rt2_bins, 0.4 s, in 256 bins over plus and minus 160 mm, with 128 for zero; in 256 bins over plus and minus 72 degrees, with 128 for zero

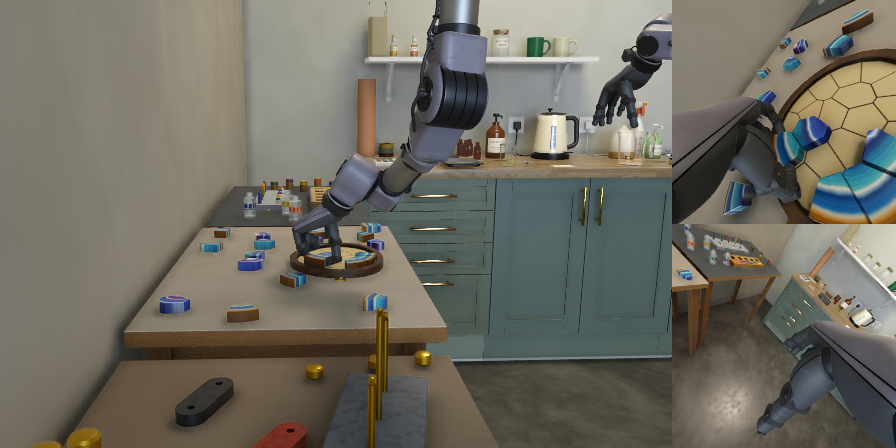R 344 -358 303, 0 0 -100, 100 0 0, 96, tips 15 -12 123, 26 105 124, 5 106 125, -16 106 122, -40 102 103. L 344 379 18, 0 0 -100, -77 -64 0, 27, tips 16 -17 109, 23 -74 110, 5 -45 63, -12 -43 56, -28 -40 51. Base. Camera -933 742 375, 93 -30 -20, -30 -95 0

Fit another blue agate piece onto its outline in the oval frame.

0 128 128 128 128 128 128 0 128 128 128 128 128 128 128 128 128 128 128 128 128 128 128 128 128 125 128 128 128 224 128 128 128 128 128 128 128 128 128 128 128 128 128 128 128 128 128 128
